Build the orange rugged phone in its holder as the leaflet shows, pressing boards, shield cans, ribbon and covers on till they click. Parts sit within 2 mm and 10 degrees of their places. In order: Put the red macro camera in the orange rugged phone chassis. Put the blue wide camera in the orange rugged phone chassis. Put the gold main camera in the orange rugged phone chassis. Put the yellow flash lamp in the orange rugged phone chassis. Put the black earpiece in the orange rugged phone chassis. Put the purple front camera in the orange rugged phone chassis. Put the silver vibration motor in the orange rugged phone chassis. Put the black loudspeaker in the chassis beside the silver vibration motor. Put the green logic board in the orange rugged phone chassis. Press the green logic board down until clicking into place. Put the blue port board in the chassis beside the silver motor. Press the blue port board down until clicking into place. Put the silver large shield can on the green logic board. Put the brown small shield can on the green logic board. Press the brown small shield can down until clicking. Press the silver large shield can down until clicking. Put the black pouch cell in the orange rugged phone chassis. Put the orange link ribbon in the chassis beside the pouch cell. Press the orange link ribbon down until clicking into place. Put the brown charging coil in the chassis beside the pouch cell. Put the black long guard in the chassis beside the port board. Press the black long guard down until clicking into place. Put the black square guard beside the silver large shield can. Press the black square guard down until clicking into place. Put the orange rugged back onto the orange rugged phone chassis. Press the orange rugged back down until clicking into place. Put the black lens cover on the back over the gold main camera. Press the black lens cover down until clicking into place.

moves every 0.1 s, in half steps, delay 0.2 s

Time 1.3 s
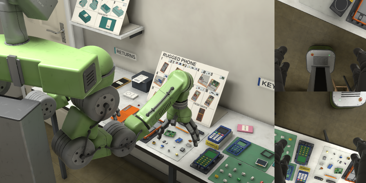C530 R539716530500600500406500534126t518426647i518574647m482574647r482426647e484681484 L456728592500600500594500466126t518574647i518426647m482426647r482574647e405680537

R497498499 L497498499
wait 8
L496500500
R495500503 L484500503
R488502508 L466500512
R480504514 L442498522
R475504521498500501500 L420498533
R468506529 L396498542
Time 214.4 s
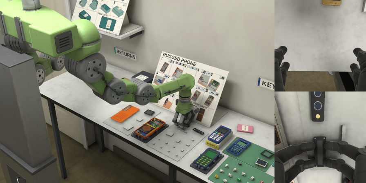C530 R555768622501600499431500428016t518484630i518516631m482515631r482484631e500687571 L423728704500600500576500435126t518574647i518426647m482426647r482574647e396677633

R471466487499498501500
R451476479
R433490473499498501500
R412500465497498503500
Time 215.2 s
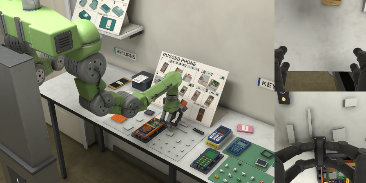C530 R536762615499600498433498426016t518484630i518516630m482515631r482484631e484697559 L423728704500600500576500435126t518574647i518426647m482426647r482574647e396677633

R392502457
R407502462496498504500
R423502469496498504500
R443502476
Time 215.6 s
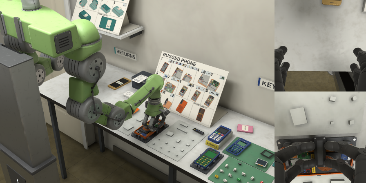C530 R514762606499600495435496424016t518484630i518516630m482515631r482484631e469703547 L423728704500600500576500435126t518574647i518426647m482426647r482574647e396677633

R461504483
R481504491
R493502496
hold
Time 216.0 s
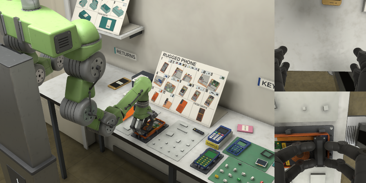C530 R502762601497600494435494424016t518484630i518516630m482515631r482484631e462704540 L423728704500600500576500435126t518574647i518426647m482426647r482574647e396677633

hold
hold
R501504499
R501508499
R500510497
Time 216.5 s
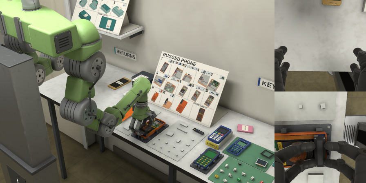C530 R501762601497600494435493424016t518484630i518516630m482515631r482484631e462704539 L423728704500600500576500435126t518574647i518426647m482426647r482574647e396677633

R500508497t500503498i500494497m500494497r500507496
Rt500501499i500498499m500498499r500503499
Rt500499500i500501500m500501500r500499500
Rt500498500
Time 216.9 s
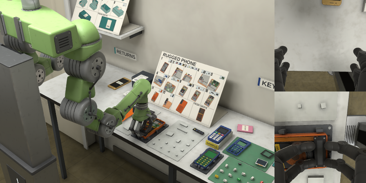C530 R501764600497600493435493424016t518484630i518516631m482515631r482484631e462705539 L423728704500600500576500435126t518574647i518426647m482426647r482574647e396677633

Rt500498500i500502500m500502500r500498500
Ri500502500m500502500
R499498499m500502500
R499494499
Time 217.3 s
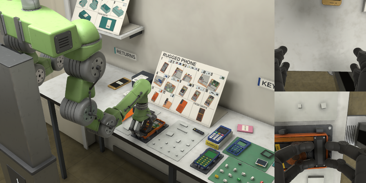C530 R501764600497600494435493424019t518482630i518517631m482517631r482482631e462705539 L423728704500600500576500435126t518574647i518426647m482426647r482574647e396677633

R499488499t500503500i500498500m500498500r500503500
R500482497i500497499m500496499r500503499
R500482497i500498500m500498500r500502500
R500488497i500498499m500498499r500502499
Rt500503499i500495498m500495498r500505498
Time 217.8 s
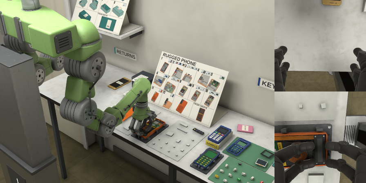C530 R501762601497600494435493424017t518484630i518516630m482516631r482484631e462704539 L423728704500600500576500435126t518574647i518426647m482426647r482574647e396677633

Rt500500501i500500501m500500501r500500501
Rt500499501i500501501m500501501r500499501
hold
hold
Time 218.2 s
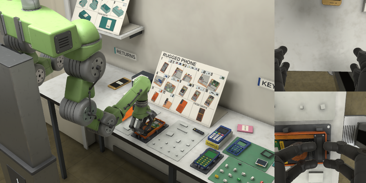C530 R501761600497600494435493424012t518486630i518514630m482513630r482486630e462704539 L423728704500600500576500435126t518574647i518426647m482426647r482574647e396677633

R499494499m500501500
R499490499t500504499i500497500m500497500r500503500
R501498499504500498500t500506499i500495500m500495500r500505500
R501510499507500496500t500505500m500495500r500505500
R500516500510500495500t500504500i500495500m500495500r500505500
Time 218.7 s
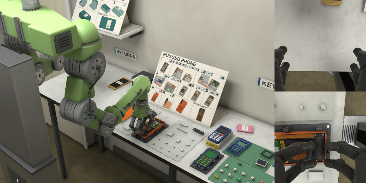C530 R501760601497600494435493424013t518485631i518515630m482515631r482486631e462704539 L423728704500600500576500435126t518574647i518426647m482426647r482574647e396677633

R500516500508500497500t500503500i500495500m500495500r500505500
R499514499506500497500t500503500i500495500m500495500r500505500
R500512497t500504500i500496500m500496500r500504500
R500512497t500500499i500499499m500499499r500501499
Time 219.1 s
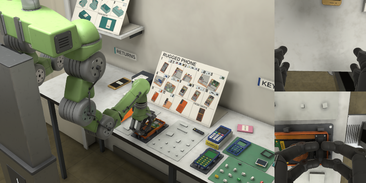C530 R501763601499600499435499424001t518491631i518508631m482508631r482492631e460705537 L423728704500600500576500435126t518574647i518426647m482426647r482574647e396677633

R501514499t500502498i500495497m500495497r500505497
R500520497t500504497i500492495m500491495r500508495
R500526497t500505498i500491496m500490496r500509496
R498534496r500509496
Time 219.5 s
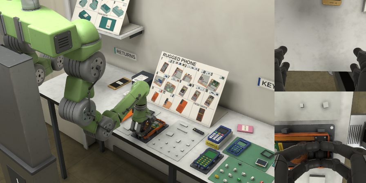C530 R501765601500600500435500424000t518493630i518506630m482507630r482494630e460706536 L423728704500600500576500435126t518574647i518426647m482426647r482574647e396677633

R498542496
hold
R503502503500500500500m500492498r500508497
Rt500502500i500495499m500494499r500506499
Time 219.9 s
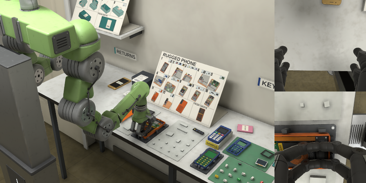C530 R501765601501600501435502424000t518494629i518505628m482506628r482495629e460706537 L423727703500600500576500435126t518574647i518426647m482426647r482574647e396677633

Rt500500501i500499500m500499500r500501500
R500506497t500498501i500503501m500502501r500498501
Rm500502501
R498504493m500502501
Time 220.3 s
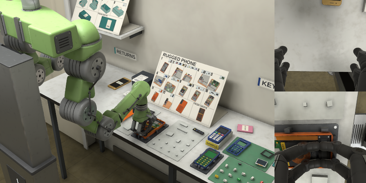C530 R502765603501600501435501424000t518494630i518506629m482506630r482494630e460707537 L424728705500600500576500435126t518574647i518426647m482426647r482574647e396677633

hold
R500502497i500502502 L501500499
Rt500497501i500504502m500504502r500497501
R500498497499500501500t500492501i500509502m500509502r500493501
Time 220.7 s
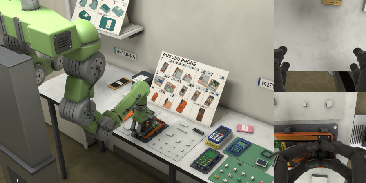C530 R502765602501600502435502424000t518492630i518507630m482507630r482493630e460707536 L423728704500600500576500435126t518574647i518426647m482426647r482574647e396677633

R498494496497502503500t500491500i500510501m500510501r500493500
R500488497t500496500i500510501m500509501
R500484497499500501500i500503500m500503500
R500488497t500502500i500499500m500499500
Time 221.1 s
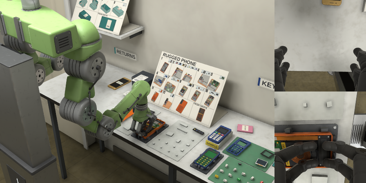C530 R502764602500600500435500424012t518485631i518514631m482514631r482488631e460706537 L423728704500600500576500435126t518574647i518426647m482426647r482574647e396677633

R499494499t500501500i500497499m500497499
hold
hold
Ri500499500m500499500
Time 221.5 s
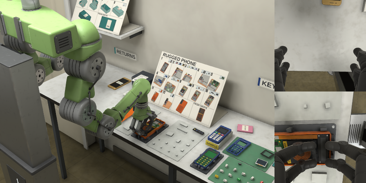C530 R502762602499600500435499424015t518486631i518516631m482516631r482486630e461705537 L423728704500600500576500435126t518574647i518426647m482426647r482574647e396677633

hold
hold
hold
R500500497
R501500496
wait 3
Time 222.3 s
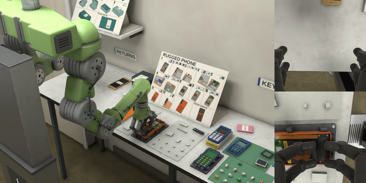C530 R502762602499600500435499424013t518486631i518514630m482514631r482486630e461705538 L423728704500600500576500435126t518574647i518426647m482426647r482574647e396677633

R502500513t500495500i500505500m500505500r500495500
R505500530500498500500t500490500i500510500m500510500r500490500
R509498552500496500500t500485500i500515500m500515500r500485500
R514498570500496500500
